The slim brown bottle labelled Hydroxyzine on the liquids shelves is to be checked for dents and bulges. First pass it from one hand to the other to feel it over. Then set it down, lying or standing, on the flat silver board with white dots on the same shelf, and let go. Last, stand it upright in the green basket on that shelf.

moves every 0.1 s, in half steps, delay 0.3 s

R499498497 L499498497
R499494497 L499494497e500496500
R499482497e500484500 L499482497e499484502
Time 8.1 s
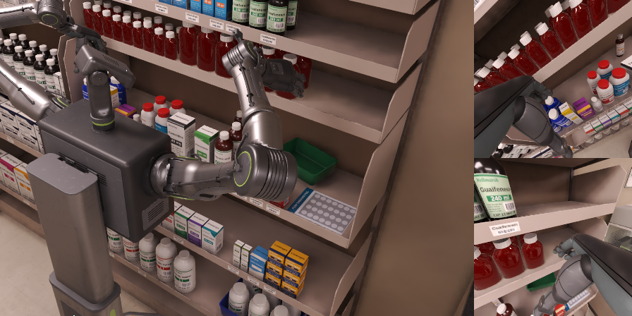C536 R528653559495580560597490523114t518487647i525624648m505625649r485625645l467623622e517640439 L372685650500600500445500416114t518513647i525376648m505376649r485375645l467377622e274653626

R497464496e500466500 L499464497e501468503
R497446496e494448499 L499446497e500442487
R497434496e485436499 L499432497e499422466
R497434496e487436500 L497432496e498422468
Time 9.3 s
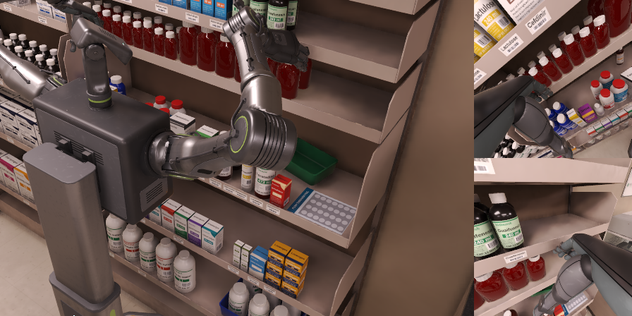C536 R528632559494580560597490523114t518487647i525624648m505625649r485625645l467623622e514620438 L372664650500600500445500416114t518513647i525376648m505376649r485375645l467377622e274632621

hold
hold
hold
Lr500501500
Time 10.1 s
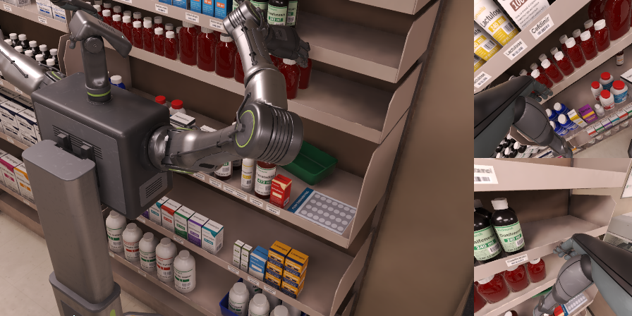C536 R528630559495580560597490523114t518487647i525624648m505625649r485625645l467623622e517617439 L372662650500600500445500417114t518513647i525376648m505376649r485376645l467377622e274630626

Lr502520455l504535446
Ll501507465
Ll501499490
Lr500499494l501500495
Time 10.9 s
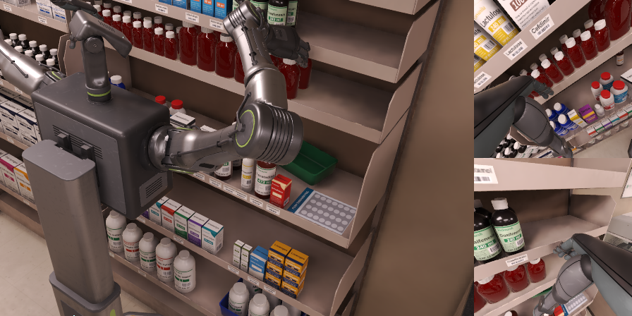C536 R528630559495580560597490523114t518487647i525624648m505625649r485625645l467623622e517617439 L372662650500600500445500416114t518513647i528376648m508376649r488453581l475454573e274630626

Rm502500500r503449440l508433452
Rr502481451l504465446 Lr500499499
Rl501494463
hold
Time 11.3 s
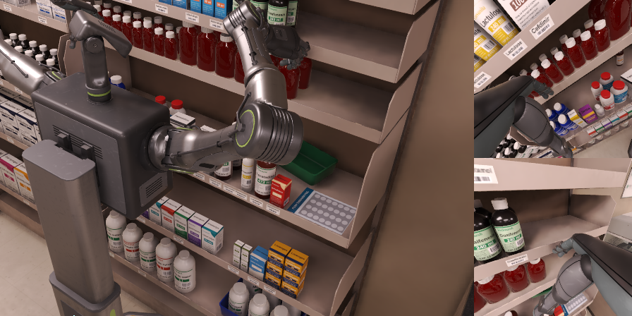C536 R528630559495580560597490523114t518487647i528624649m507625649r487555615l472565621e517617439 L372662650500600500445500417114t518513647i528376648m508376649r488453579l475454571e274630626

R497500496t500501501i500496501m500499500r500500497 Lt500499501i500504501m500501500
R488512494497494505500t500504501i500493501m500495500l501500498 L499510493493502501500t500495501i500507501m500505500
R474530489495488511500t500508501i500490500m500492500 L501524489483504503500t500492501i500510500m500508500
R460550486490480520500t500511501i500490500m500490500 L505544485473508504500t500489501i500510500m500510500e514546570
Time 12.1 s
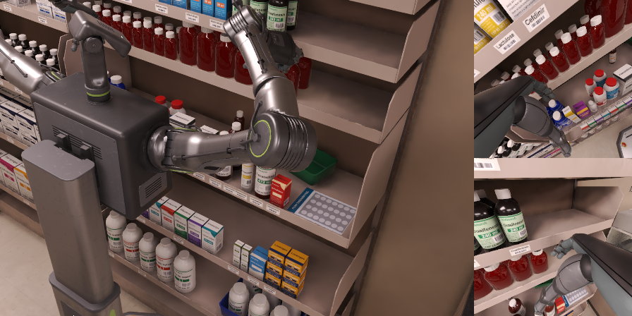C536 R523636557485581557596497529100t518496648i528611649m508615649r488548579l475547571e524622439 L373666648499599490443491418099t518504648i528389649m508385649r488452578l475454571e275634631

R450576506476466526500t500505499i500489500m500489500e598558586 L506572471454512510500t500496500i500511500m500511500e549610606
R452576511476466526500t500508500i500489500m500489500e588558592 L504574471456512511500t500492500i500511500m500511500e549612593
R455574513476468526500t500510500i500495500m500489500e588564605 L501574467456510511500t500490500i500505500m500511500
R456572516476468526500t500511500i500495500m500495500e596582628 L499576463457508509500t500489500i500505500m500505500
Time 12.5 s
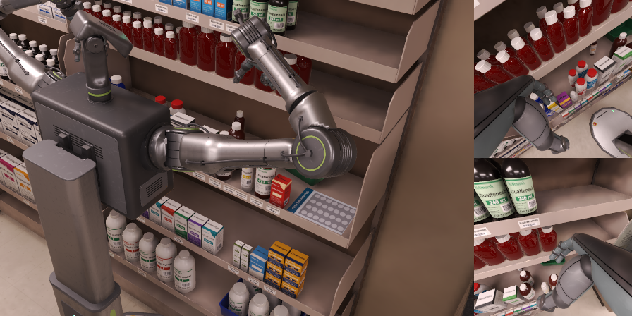C536 R514648556464582543588515545079t518502648i528598649m507601649r488548579l475547571e547635452 L375678643493594466438469428079t518498648i528402649m508399649r488452578l475454571e280647648

R460576520477466527500t500511500i500497500m500495500e590592636 L499578462455506509500t500489500i500503500m500505500
R465582525478466529500t500512500i500497500m500497500e575602626 L496584460453504508500t500489500i500503500
R464588527482466531500t500503500i500497500e561612610 L491588455451502504500t500498500i500502500
R466588527485468533500t501514498i499492498m500491498r500500497l500500498 L488590453453498501500t500487498i500508498m500508498r500500498l500499498
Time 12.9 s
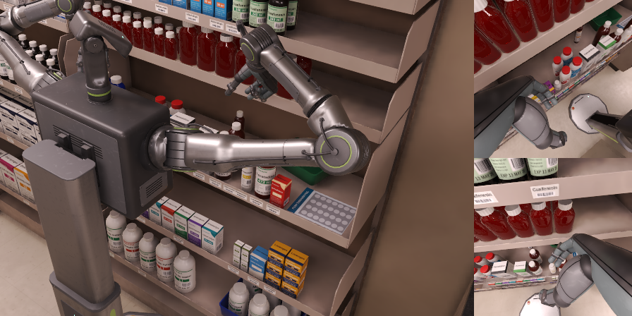C536 R506661559445580523575535557057t518514648i528589649m507590649r488548579l475547571e562646468 L375690637485581443437448442058t518486648i528411649m507410649r488452578l475454571e287664661

R468588524493472532500t500501500i501500500m500499500r500499500l500500501 L486590452456496498500t500499500i500501500m500501500r500500501l500499500
R471586521499478533500i500502500r500500501l500500501 L487590455461492493500t500499500r500500501
R478584520506482532500t499497501m500504501 L491592460465490489500t500501501i500496501m500496501r500500501l500500501
R484580523510486532500 L497594462469490486500t500499500
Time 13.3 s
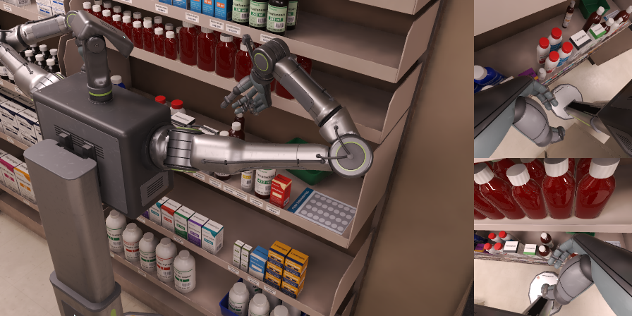C536 R500675563428570503554553565039t519526647i527582648m507583648r488548577l475547570e573663486 L374704630483561423438432460040t518475648i528417648m507417648r488452578l475453570e286679661

R493578528518490531500m500501500 L505602464474488480500
R498576535526494529500t500501500 L511610465479486476500
R503572542534498526500 L518618464486482470500
R505564547541504521500 L524622461492480467500
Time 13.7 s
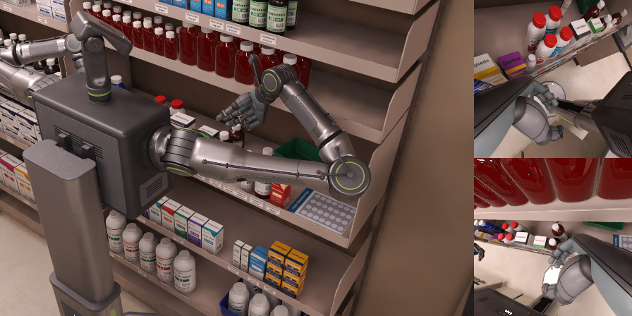C536 R495688567416555495535561571044t518524648i528586649m507586649r488548579l475547571e574681487 L374719622490544411435429472044t518475648i528414649m508413649r488452579l474453571e278691653

R509552549545508514500 L532622460500478464500
R514540552546512508500 L539620464505478464500
R516530553547514501500 L544616466509478464500
R518520556547516497500 L549612469512476468500
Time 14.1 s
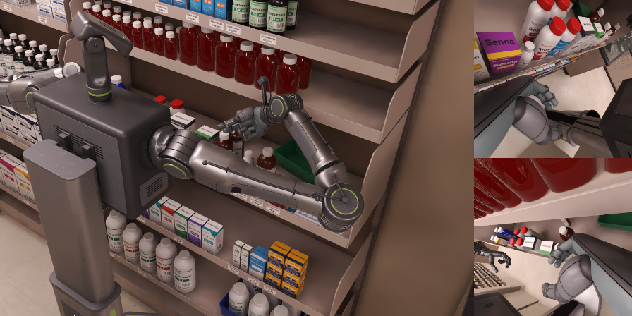C536 R495700575409541502525551582044t518525648i528586649m507587649r488548579l475547571e571699480 L378739617506535407426438472044t518475648i528414649m508413649r488452579l474453571e273714640

R518514556544516493500 L553608471515476471500
R520508557543516491500 L557602473517476475500
R519504555539516489500 L559598476519478476500
R520500557540518487500 L563594478520478479500
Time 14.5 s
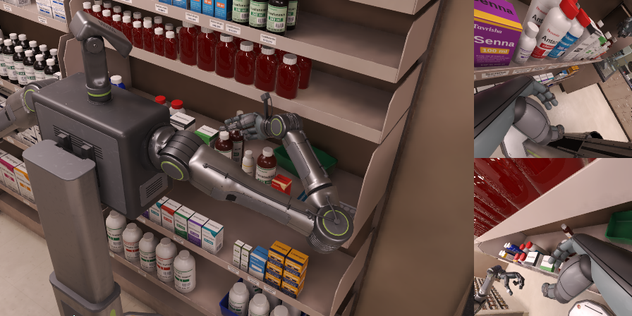C536 R497705585409537518530529591044t518525648i528586649m507587649r488548579l475547571e566715477 L386758611525536410420455460044t518475648i528414649m507413649r488452579l474453571e275743615

R520498557539520486500 L568592481522478480500
R521496560538522483500 L573592484523480482500
R520492562537524481500 L581590487523480485500
R521490565537524481500 L587588493524482488500
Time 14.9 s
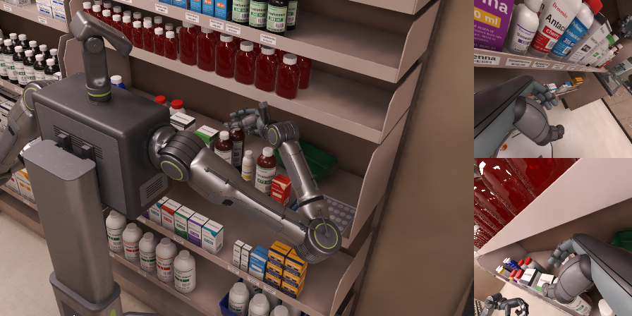C536 R501706595413536534539505592044t518525648i528586649m507587649r488548579l475547571e561729481 L397775608541540418421471446044t518475648i528414649m507413649r488452579l474453571e288764588

R519488568536526478500 L591584497525482490500
R518488570534530477500 L591576502524484492500
R514488570531532478500 L584564502523486494500
R510492568531534480500 L571552502520490497500
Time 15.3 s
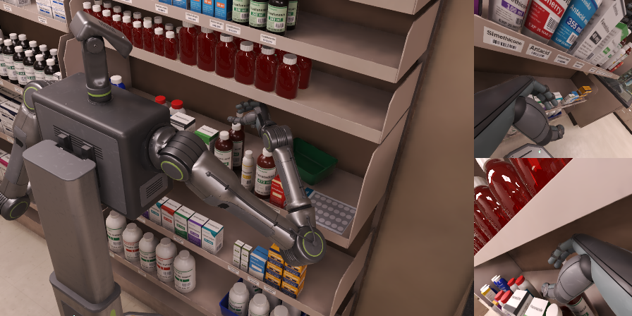C536 R505705606422535552549482585044t518525648i528586649m507587649r488548579l475547571e554745490 L412791607554545429425486435044t518475648i528414649m507413649r488452579l474453571e310777564

R502496566527536482500 L555538503515492497500
R498500562521538486500 L537526503510496498500
R491504556514536489500 L520514501
R489510553508534493500
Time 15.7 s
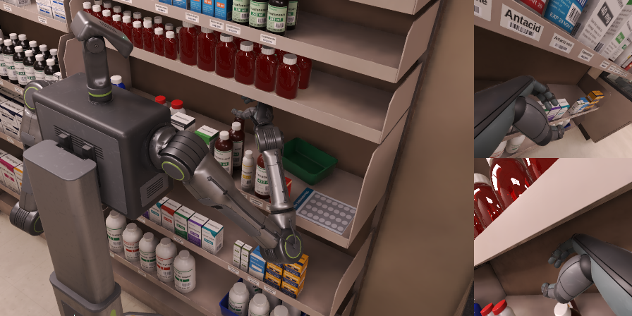C536 R509704619437532571559461570044t518525648i528586649m507587649r488548579l475547571e541761506 L426802608560551439430497428044t518475648i528414649m507413649r488452579l474453571e332782550

R488516550505534496500
R489522548496532498500
R490528546486530502500
R492532538478526504500
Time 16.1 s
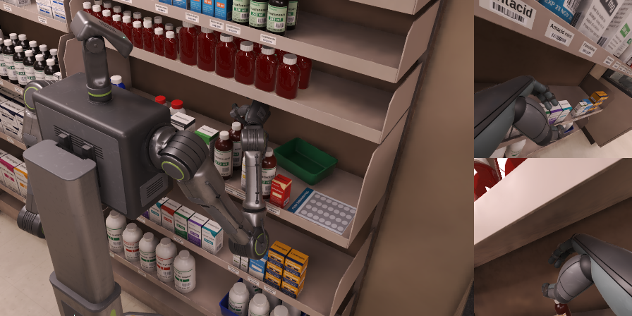C536 R509705629454529584569452554044t518525648i528586649m507587649r488548579l475547571e517776524 L430805608561553441431500428044t518475648i528414649m507413649r488452579l474453571e340783547

R494534529473520504500
R497532519473514504500
R499524511478508504500
R500516504485504503500
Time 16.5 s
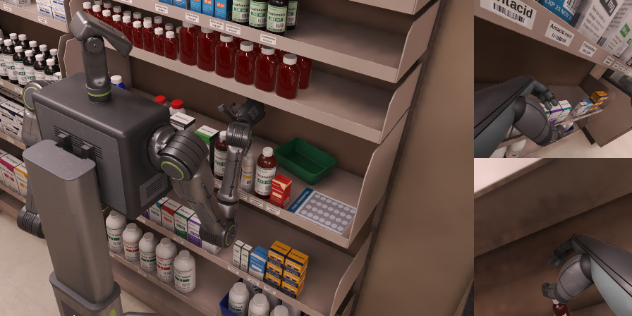C536 R508710637469535588578456545044t518525648i528586649m507587649r488548579l475547571e492781541 L430805608561553441431500428044t518475648i528414649m507413649r488452579l474453571e340783547

R500508500490502502500
hold
hold
R498498499500500500500
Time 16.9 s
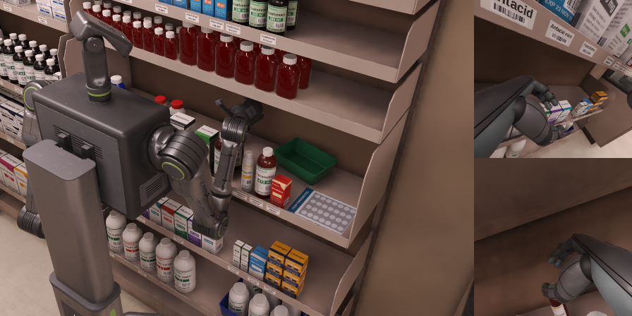C536 R508715639472544585581464546044t518525648i528586649m507587649r488548579l475547571e486779549 L430805608561553441431500428044t518475648i528414649m507413649r488452579l474453571e340783547

hold
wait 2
L498498499
R497496496 L496498498
hold
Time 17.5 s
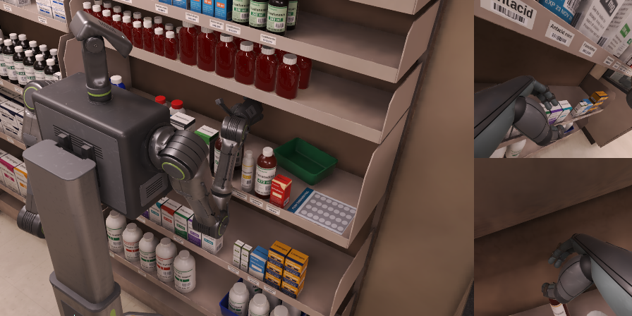C536 R508715639472546584581465546044t518525648i528586649m507587649r488548579l475547571e486779550 L430805608561553441431500428044t518475648i528414649m507413649r488452579l474453571e340783547

hold
R499498497 L499498497
hold
hold
R499488497508500502500t500498500i500502500m500502500
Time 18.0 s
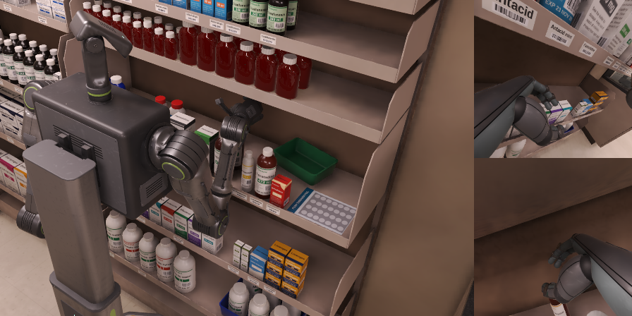C536 R508715639472546584581465546044t518525648i528586649m507587649r488548579l475547571e486779550 L430805608561553441431500428044t518475648i528414649m507413649r488452579l474453571e339783547

R498476499517500506500
R500464496528500512500
R501456489535498515500
R504458475537492519500
R507462463534486517500
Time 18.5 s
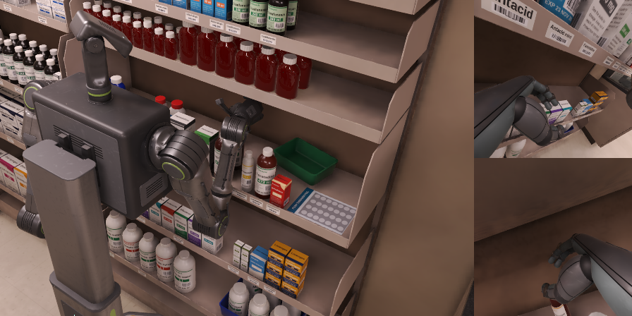C536 R508714639472542586582464545046t518524648i528588649m507588649r488548579l475547571e486779550 L430804608561553441431500428044t518475648i528414649m507413649r488452579l474453571e339783547

R512472459524482515500
R516478461512480508500
R516482463503480504500
R515482465499480502500
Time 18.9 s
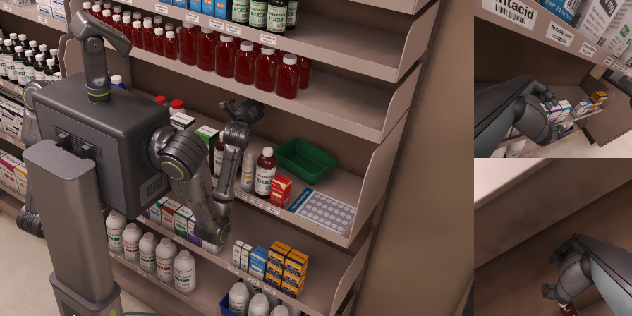C536 R508706637465522591584464541047t518523648i528588649m507589649r488548579l475547571e489781542 L430804608562553441431500428044t518475648i528414649m507413649r488452579l474453571e339783547

R515484465496480503500
R515484463494480504500
R514484455493478505500
R513484448489476508500
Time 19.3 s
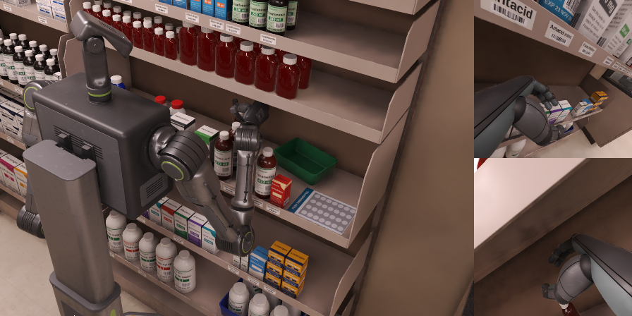C536 R511703630454517587580465548047t518523648i528588649m507589649r488548579l475547571e509779529 L430804608561553441431500428044t518475648i528414649m507413649r488452579l474453571e339783547

R509484439487472512500
R502486434483470516500
R493492434478470520500
R483502437472470519500
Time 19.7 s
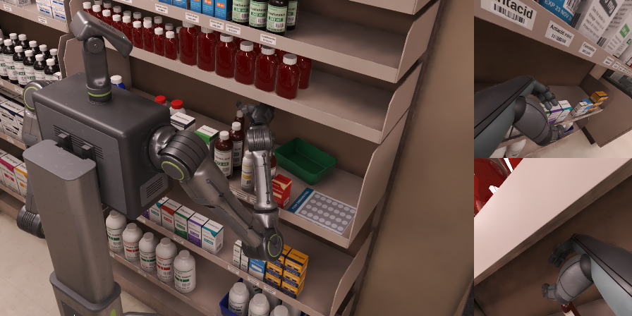C536 R513700623444519580574469559047t518523648i528588649m507589649r488548579l475547571e531769515 L430804608561553441431500428044t518475648i528414649m507413649r488452579l474453571e339783547

R476522454466474510500
R476544477462480496500
R479564498462484483500
R483574511466488474500
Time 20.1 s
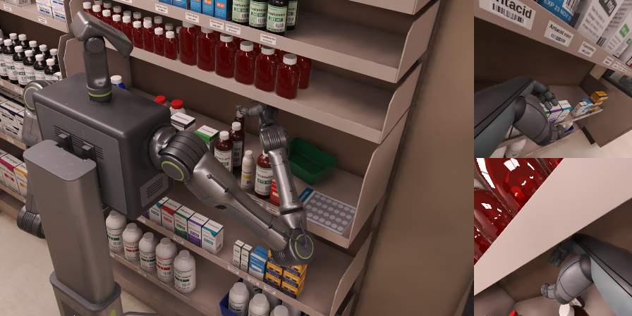C536 R512699612429521567566484574047t518523648i528588649m507589649r488548579l475547571e550751495 L430804608561553441431500428044t518475648i528414649m507413649r488452579l474453571e339783547

R484572514472490472500
R485562512478492473500
R487548509484494478500
R488536505488494485500
